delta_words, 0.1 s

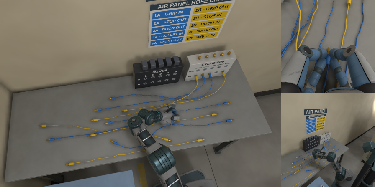R 211 1200 464, 67 68 29, -16 52 -84, 14, tips 0 -15 157, 15 0 157, 0 18 159, -18 0 159. Base. Camera 1226, 0 89 45, 100 -1 0

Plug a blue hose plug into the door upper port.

R right 1 down 4 tipaway 0 close 14t500500500i500500500m500489495r513500495 B500500500
